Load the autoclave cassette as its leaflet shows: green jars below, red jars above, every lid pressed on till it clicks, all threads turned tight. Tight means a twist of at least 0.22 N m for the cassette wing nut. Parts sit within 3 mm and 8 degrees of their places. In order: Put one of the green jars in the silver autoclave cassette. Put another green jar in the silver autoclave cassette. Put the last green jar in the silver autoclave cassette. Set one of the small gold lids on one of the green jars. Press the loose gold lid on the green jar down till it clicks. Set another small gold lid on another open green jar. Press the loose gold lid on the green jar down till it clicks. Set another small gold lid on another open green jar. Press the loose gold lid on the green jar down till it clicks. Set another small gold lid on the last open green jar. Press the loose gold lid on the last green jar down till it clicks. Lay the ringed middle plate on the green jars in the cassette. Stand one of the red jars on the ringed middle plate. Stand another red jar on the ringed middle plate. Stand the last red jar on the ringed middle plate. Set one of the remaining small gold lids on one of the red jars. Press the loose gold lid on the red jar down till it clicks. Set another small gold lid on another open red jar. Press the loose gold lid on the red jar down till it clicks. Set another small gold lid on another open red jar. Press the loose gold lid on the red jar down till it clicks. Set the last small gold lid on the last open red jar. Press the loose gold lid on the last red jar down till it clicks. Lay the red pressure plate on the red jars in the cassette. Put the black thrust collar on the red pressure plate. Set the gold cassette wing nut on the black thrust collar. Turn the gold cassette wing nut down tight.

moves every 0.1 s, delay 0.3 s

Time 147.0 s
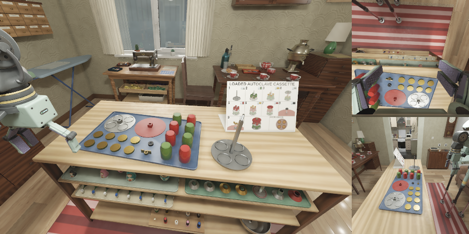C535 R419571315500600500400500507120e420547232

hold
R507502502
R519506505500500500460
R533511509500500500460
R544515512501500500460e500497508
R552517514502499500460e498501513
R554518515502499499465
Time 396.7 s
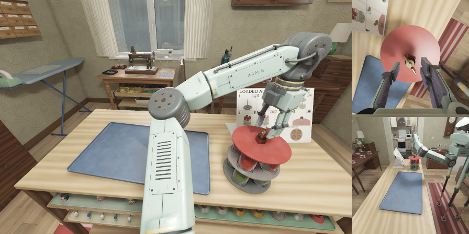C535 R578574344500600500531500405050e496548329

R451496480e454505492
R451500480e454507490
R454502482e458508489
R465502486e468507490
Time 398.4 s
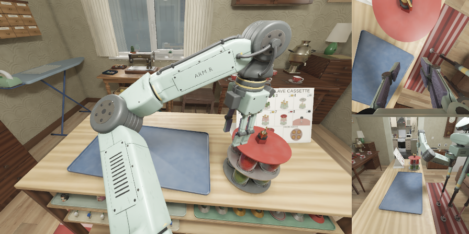C535 R544570330500600500531500405050e464551322

hold
hold
hold
hold
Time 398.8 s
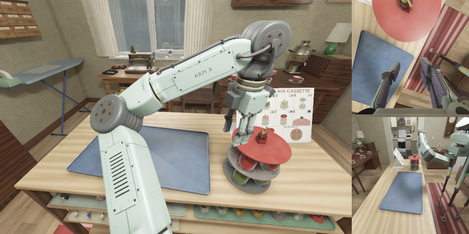C535 R544570330500600500531500405050e464551322

hold
hold
hold
hold
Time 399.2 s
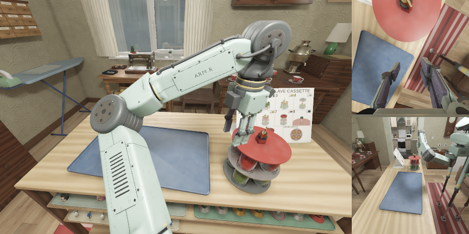C535 R544570330500600500531500405050e464551322

done
